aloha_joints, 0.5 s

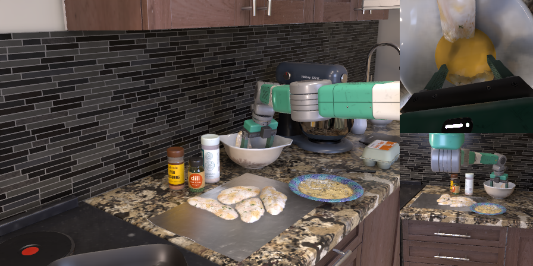R joints -4 83 92 49 -80 -71 155, 674 -252 51, 24 -8 -97, -38 -93 -1, 92. Torso joints 267. Base. Camera -110 920 502, 64 -72 -26, -75 -66 -2
[-0.065, 1.455, 1.613, 0.859, -1.388, -1.232, 2.706, 0.84, 0.267, 0.000, 0.000, 0.000]

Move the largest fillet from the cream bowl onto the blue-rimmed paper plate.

[-0.010, 1.427, 1.611, 0.741, -1.376, -1.204, 2.765, 0.84, 0.267, 0.000, 0.000, 0.000]
